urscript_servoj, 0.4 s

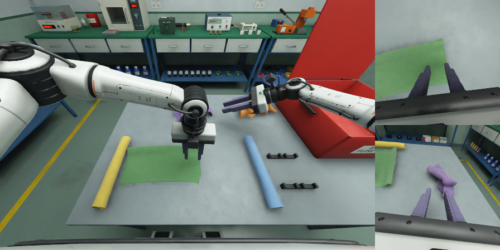R joints 80 50 -93 68 -35 52 -82, 613 -184 909, 26 79 -55, 96 -29 4, 36. L joints 98 9 -106 99 -84 73 84, 386 -22 856, 0 -2 -100, -7 -100 2, 39. Torso joints 332. Base. Head 0 48. Camera 149 0 1299, 67 0 -74, 0 -100 0
servoj([1.3891, 0.8699, -1.6176, 1.1949, -0.6135, 0.9113, -1.4288]) # right
rq_move(183) # right
servoj([1.7161, 0.1593, -1.8571, 1.7295, -1.4612, 1.2711, 1.4665]) # left
rq_move(177) # left
set_torso([0.332])
set_base([0.000, 0.000, 0.0000])
set_head([-0.0017, 0.8391])

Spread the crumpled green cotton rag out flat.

servoj([1.4038, 0.7376, -1.6074, 0.9622, -0.6138, 0.9931, -1.4126]) # right
rq_move(177) # right
servoj([1.6776, 0.1169, -1.8930, 1.6922, -1.4985, 1.2488, 1.5262]) # left
